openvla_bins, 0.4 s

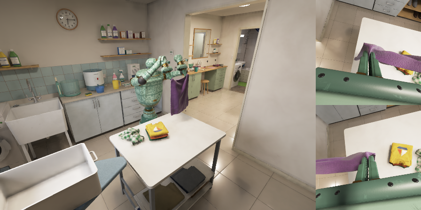R 129 -266 1438, 40 91 -12, -77 26 -58, 4. L 300 -322 1562, 38 92 -14, -79 24 -56, 4. Base. Camera 1637, -2 -92 -40

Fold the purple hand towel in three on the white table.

96 109 159 142 126 139 9 97 108 160 143 120 138 8 128 128 128
